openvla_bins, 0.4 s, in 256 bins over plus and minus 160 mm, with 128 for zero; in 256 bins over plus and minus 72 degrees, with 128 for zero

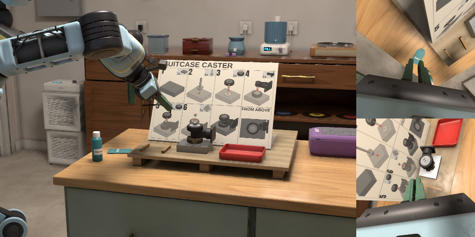R -33 -40 1544, 60 62 50, 17 52 -84, 4. L -163 -65 1701, 2 98 18, 27 17 -95, 13. Base. Camera 1154, -1 -97 -23

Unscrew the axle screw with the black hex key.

181 133 121 101 134 126 0 129 127 132 130 128 128 31 128 128 128
